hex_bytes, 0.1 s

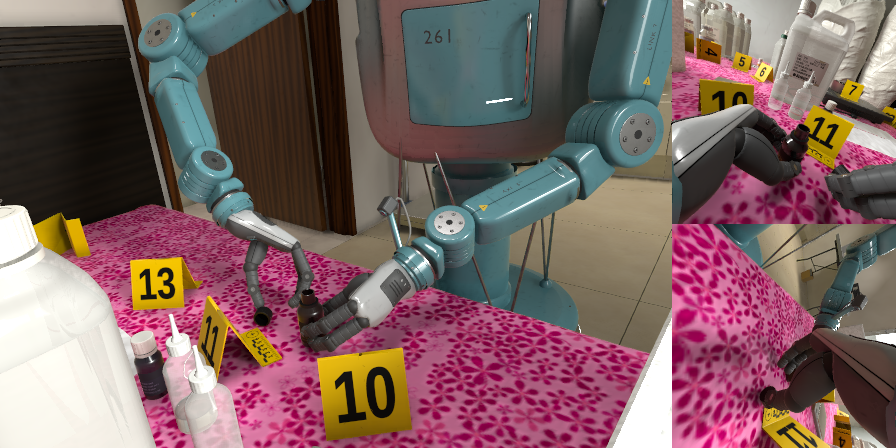R -120 332 580, -4 88 -47, 100 0 -8, 39, tips 14 20 124, 21 73 125, 4 73 125. L -58 334 510, -85 50 20, 23 0 97, 27, tips 16 -26 124, 20 -68 125, 4 -68 124. Camera 363, -3 35 93, 100 9 0

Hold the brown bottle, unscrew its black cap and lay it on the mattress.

7FC80D83A8008008009A9800800800800800800800800800800800800800800800E13800800800800800800800800800
